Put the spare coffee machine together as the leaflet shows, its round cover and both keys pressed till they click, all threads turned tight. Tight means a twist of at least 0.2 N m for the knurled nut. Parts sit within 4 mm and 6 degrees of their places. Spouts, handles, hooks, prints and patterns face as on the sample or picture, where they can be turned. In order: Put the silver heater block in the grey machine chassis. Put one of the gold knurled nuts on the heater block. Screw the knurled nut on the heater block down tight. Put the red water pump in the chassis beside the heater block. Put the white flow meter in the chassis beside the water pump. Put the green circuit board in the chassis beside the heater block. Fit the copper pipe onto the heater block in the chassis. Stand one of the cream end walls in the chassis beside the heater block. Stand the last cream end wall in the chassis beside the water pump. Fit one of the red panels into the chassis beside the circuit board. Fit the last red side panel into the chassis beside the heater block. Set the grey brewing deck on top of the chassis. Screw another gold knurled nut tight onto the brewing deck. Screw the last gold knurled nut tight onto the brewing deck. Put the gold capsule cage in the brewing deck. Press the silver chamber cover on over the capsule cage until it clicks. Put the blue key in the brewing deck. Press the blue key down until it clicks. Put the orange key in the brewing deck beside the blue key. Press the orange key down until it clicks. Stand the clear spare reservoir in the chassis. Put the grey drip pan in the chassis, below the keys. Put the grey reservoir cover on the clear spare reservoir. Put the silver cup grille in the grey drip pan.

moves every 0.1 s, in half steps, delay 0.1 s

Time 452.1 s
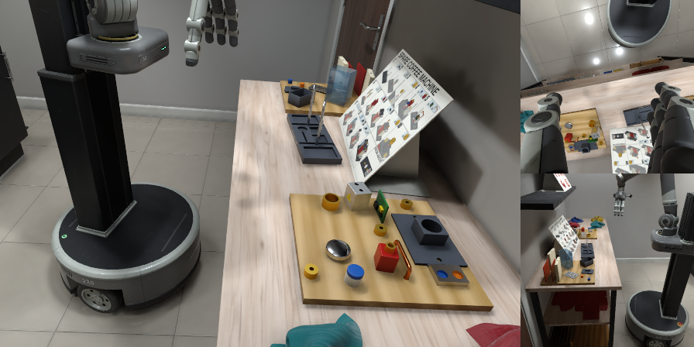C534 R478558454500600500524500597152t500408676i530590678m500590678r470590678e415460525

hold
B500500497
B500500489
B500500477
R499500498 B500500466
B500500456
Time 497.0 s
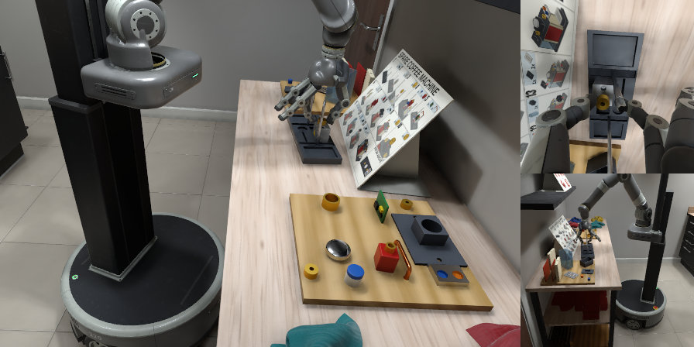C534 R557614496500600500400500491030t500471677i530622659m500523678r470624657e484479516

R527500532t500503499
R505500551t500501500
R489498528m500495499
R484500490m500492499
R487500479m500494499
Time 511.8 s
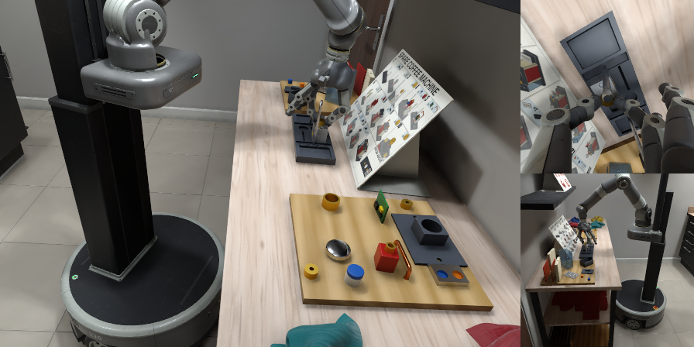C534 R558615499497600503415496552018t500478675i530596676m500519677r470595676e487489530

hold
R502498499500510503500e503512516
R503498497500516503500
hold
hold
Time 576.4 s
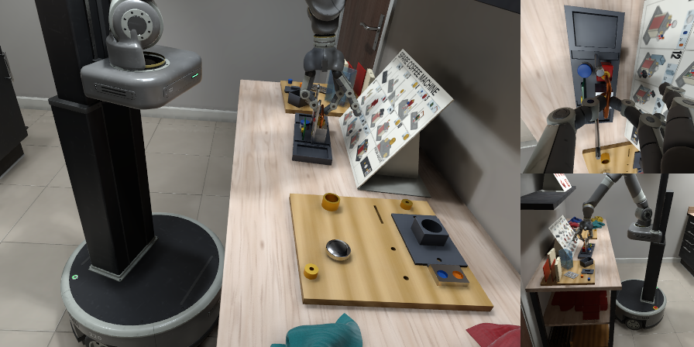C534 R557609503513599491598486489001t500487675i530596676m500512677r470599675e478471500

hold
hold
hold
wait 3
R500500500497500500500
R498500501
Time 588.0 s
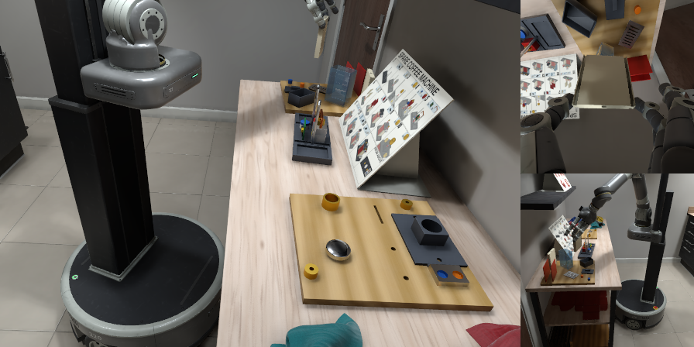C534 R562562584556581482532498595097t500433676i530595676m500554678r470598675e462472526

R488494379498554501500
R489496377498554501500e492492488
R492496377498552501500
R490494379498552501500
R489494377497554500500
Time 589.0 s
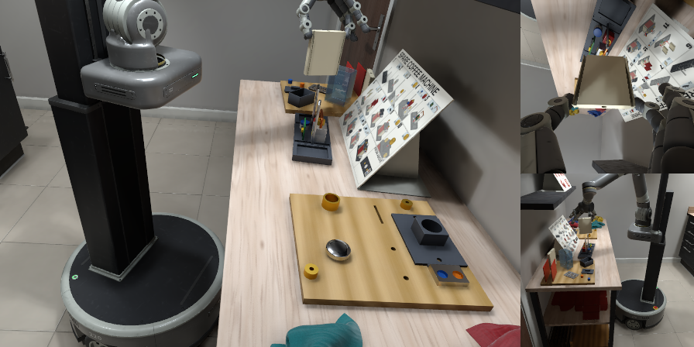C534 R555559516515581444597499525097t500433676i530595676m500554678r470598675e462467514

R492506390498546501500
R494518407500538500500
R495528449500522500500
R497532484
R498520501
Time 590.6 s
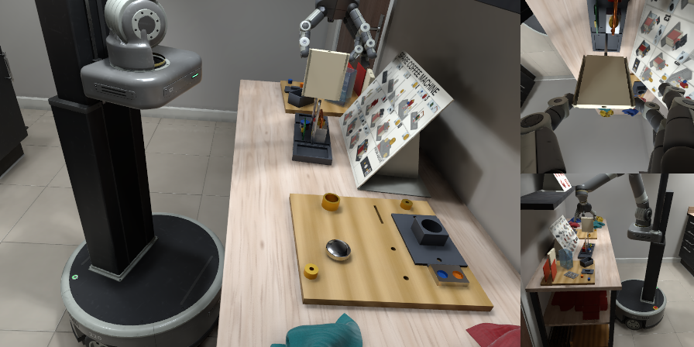C534 R553565490494581441599499488097t500433676i530595676m500554678r470598675e469469511

R498508501
R500508500
R499508498
R499506498
R500502500
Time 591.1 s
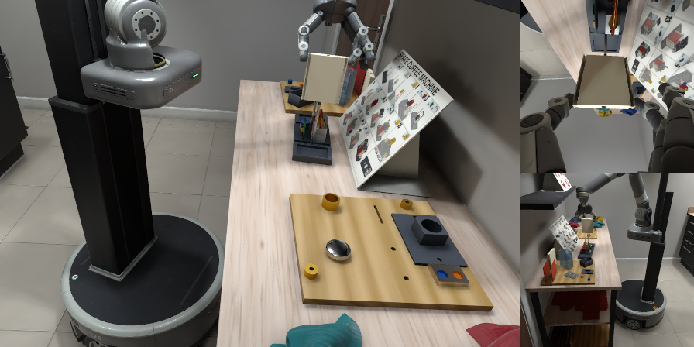C534 R553568489496580440599497489097t500433676i530595676m500554678r470598675e469469511

hold
hold
R500516500
R500534500
R500552500
R500564500
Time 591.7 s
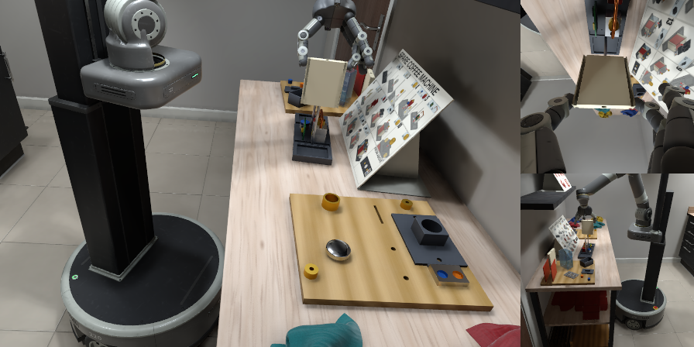C534 R553572490495580440599498489097t500433676i530595676m500554678r470598675e471470512

R500568500
R500568500e524520522
R500568500
R500566500
R500556500
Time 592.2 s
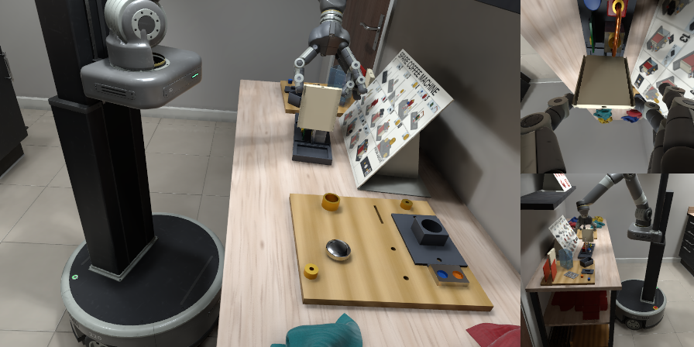C534 R553591489495580440599498489097t500433676i530595676m500554678r470598675e478476518

R498542501
R500522500504500499500
R501508502
R501502502497498500500
R498502501493498501500
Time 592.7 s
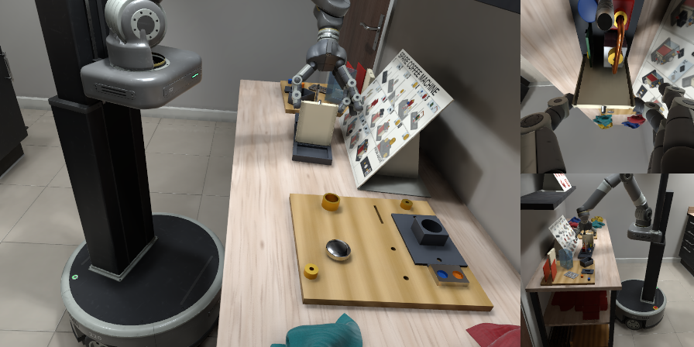C534 R553601489495581441599498489097t500433676i530595676m500554678r470598675e483480519

R498500501500500500500
R498500501511500498500
R500500500503502500500
R501504502489502502500
R503508503493500501500
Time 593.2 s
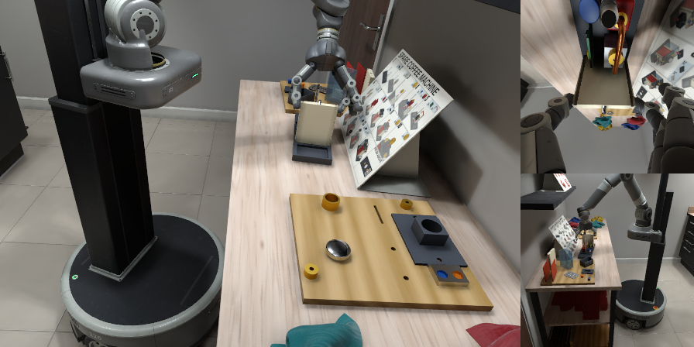C534 R553601489495581442599498489097t500433676i530595676m500554678r470598675e483480519

R498508501504498499500
hold
R501506502
hold
hold
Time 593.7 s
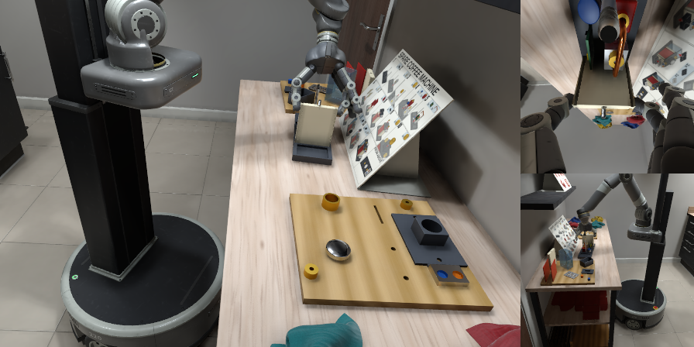C534 R553603489495580440599498490097t500433676i530595676m500554678r470598675e483481520

R500500500
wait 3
Rt500517501m500475497
Rt500503500m500496500
Rt500499500m500501500
Rt500498500m500503500
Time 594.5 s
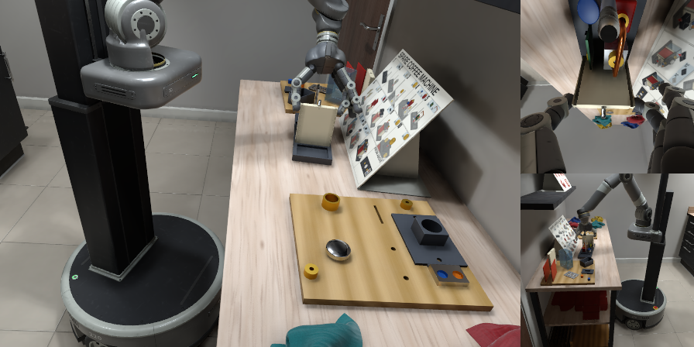C534 R553603489496580441599498490099t500432676i530595676m500555678r470598675e483480520

Rt500497500m500503500
hold
R500494500
R500480500t500498500i500511494m500507500r500510494
R500470500i500517491m500509500r500515491
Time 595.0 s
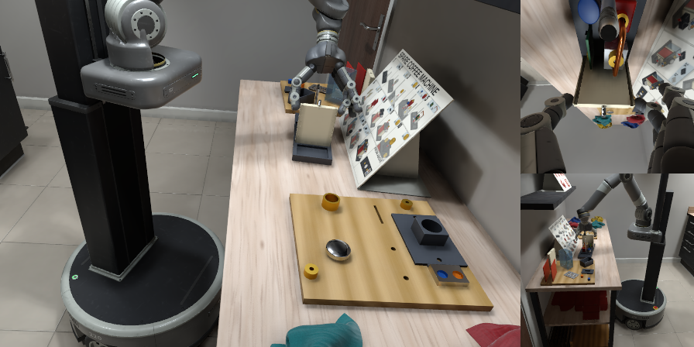C534 R553602489496580440599498489106t500429676i530595676m500558678r470598675e483480520

R500466500t500500501i500517490r500520487
R500472500t500502500i500516489r500515489
R500486500t500503500i500514490r500512490
Rr500508493
Ri500507495
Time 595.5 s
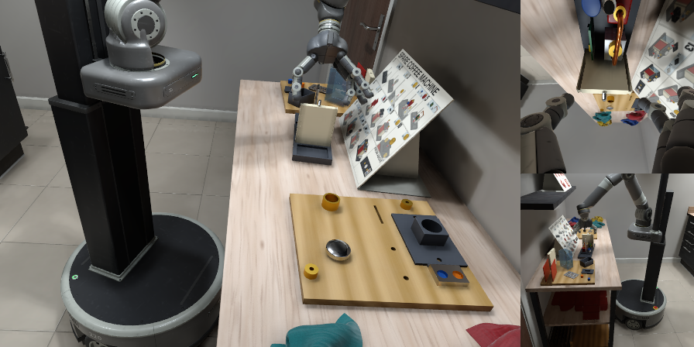C534 R553595490496580441599498490114t500430676i530620661m500567678r470620660e480477518

hold
hold
Ri500501499
R503496503t500493500i500502498m500507500
R507486508500496500500t500488500m500512500
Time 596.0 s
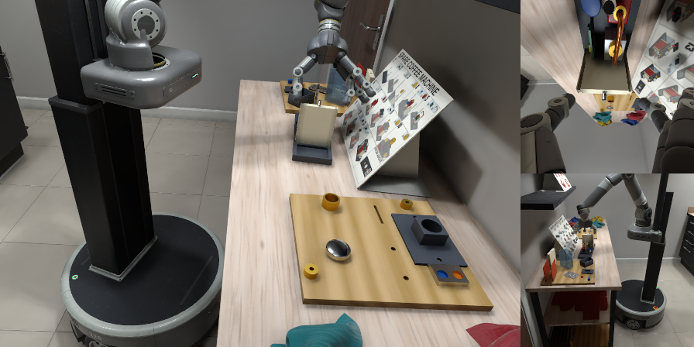C534 R553595490496580440599498489112t500431676i530623659m500567678r470624657e480477518

R515476524500488500500
R530474550500474500500m500507500
R544476573500464500500i500503497
R556476586500456500500
R561476592500452500500t500499500
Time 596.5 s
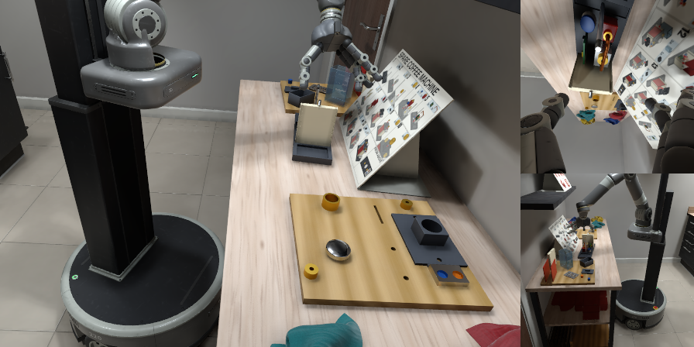C534 R561589503509580441599498512136t500420676i530623659m500579678r470624657e478477520

R561478595500450500500
R562482597500450500500
R564488595502450499500
R564494595502450499500
R564500595500448500500
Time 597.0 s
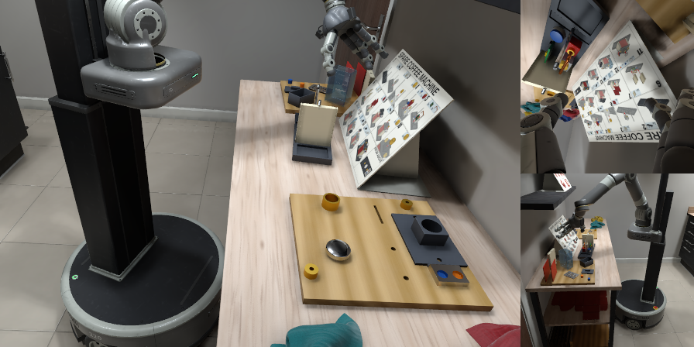C534 R580584530535581452582499557137t500419676i530622659m500579678r470624657e478479525

R564504595500448500500
R565510594502450499500
R567514593502450499500
R564520593503448500500
R562522590503450500500
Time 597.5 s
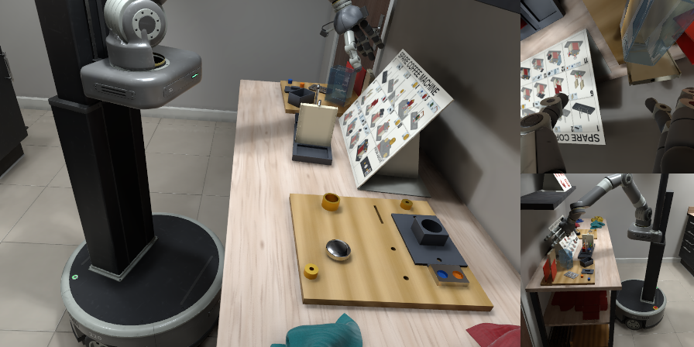C534 R598586558552581473546500589137t500419676i530622659m500579678r470624657e485486529

R558522579502456499500
R548522564502464499500
R530524540503476497500
R514520517503488497500
R504510505
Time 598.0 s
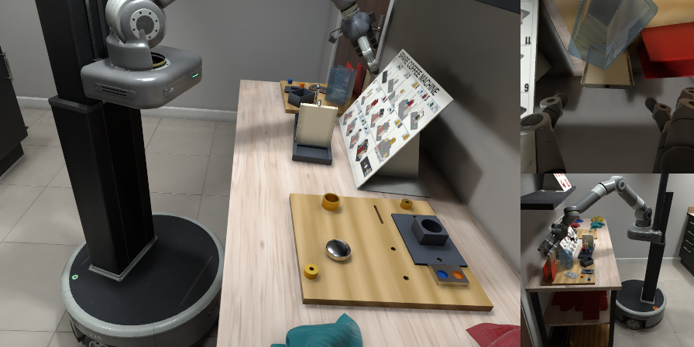C534 R610593576558581491515499599137t500419676i530622659m500579678r470624657e495496529

hold
hold
R500500497
hold
hold
hold
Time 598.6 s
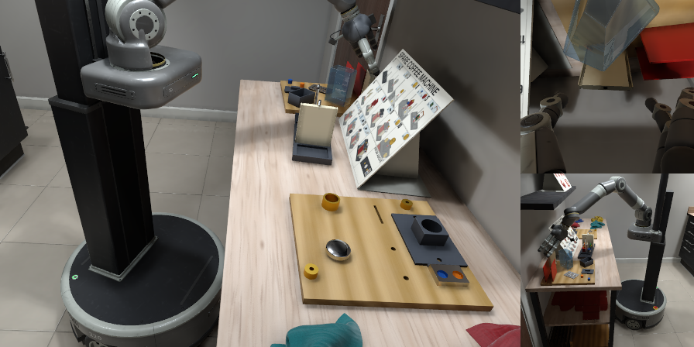C534 R610593576559581493514499599137t500419676i530622659m500579678r470624657e496497529

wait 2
R499510498t500507500i500502498m500494500
R497520497500498500500t500513500m500488500
R499528498
R502528499500498500500i500503497m500489500
R500526500t500505500m500488500
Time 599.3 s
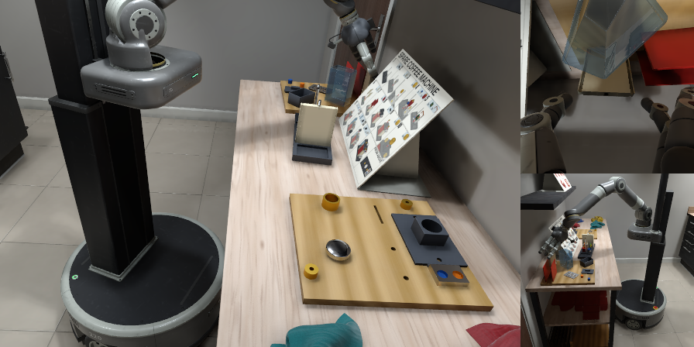C534 R610597576559581493514499599118t500428676i530621660m500570678r470624657e496498530

R499520498t500504500m500488500
R499510498t500506500m500490500
Rt500508500m500500499
R500500500t500501500m500494500
Rt500509501i500500499m500479499r500495504
